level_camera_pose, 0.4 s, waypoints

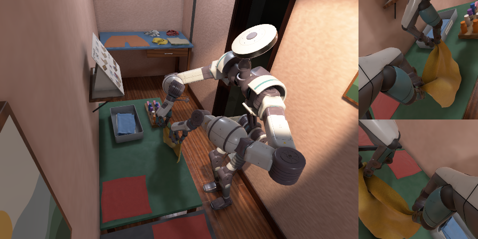R -37 889 1056, 1 100 -1, -72 0 -69, 0, tips 19 38 153, 28 57 153, 5 57 153. L 57 888 925, -1 100 -1, 95 1 -31, 0, tips 22 -44 154, 32 -63 155, 6 -63 154. Base. Camera 1110, 4 62 78, 100 -7 0
R491722514501600499428500431000t500500500i500500500m500500500 L514722481499600499595501469000t500500500i500500500m500500500 B500500500

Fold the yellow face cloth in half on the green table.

R495713523501600500416501445000t506528491i501484493m501494496 L512712486499600500590501457000t503466486i496522490m501507496
